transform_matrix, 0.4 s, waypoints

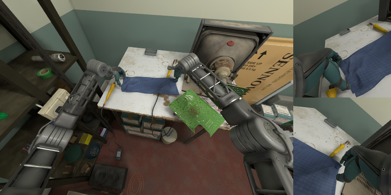R 764 -113 817, -1 -1 -100, 100 -3 -1, 37, tips 15 21 124, 21 72 125, 4 73 125, -12 73 122. L 718 251 794, 2 -20 -98, -100 3 -3, 75, tips 15 -3 125, 21 -92 126, 4 -92 126, -12 -92 122. Base. Head 8 55. Camera 231 10 1320, 57 8 -82, 14 -99 0
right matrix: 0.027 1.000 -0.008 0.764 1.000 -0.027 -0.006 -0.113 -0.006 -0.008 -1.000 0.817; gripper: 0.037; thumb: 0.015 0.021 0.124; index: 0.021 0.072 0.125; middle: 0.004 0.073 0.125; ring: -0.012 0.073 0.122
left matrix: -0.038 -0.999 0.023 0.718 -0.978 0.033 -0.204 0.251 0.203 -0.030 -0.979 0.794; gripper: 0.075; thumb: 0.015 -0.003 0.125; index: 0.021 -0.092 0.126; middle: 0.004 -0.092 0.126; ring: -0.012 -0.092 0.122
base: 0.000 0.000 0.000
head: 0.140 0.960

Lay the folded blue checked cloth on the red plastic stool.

right gripper: 0.036; middle: 0.004 0.072 0.125; ring: -0.013 0.073 0.122
left matrix: -0.111 -0.994 0.010 0.743 -0.991 0.110 -0.078 0.243 0.076 -0.019 -0.997 0.812; gripper: 0.043; thumb: 0.015 -0.019 0.124; index: 0.021 -0.075 0.125; middle: 0.004 -0.076 0.126; ring: -0.012 -0.075 0.122
head: 0.141 0.960
